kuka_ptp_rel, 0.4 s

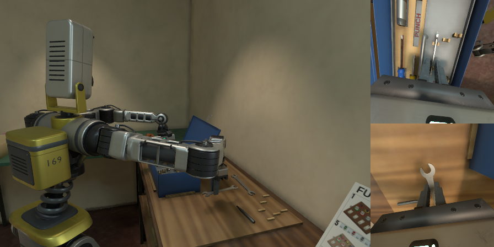R joints 72 88 -81 104 -93 82 -127, 362 -454 82, 1 0 -100, 59 81 1, 13. L joints 91 -10 -95 54 -77 79 -75, 469 -137 123, -8 -19 -98, -68 73 -9, 13. Torso joints 403. Base. Camera -409 -738 549, 85 48 -22, 49 -87 2

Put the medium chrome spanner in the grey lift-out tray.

R: PTP_REL {A1 8.12, A2 -0.76, A3 9.67, A4 -1.34, A5 5.56, A6 17.28, A7 -1.32}
R: GRIP(0.4)
L: PTP_REL {A1 2.74, A2 7.43, A3 4.19, A4 12.71, A5 2.54, A6 -7.33, A7 -4.55}
SET_torso({t1 -1.3})
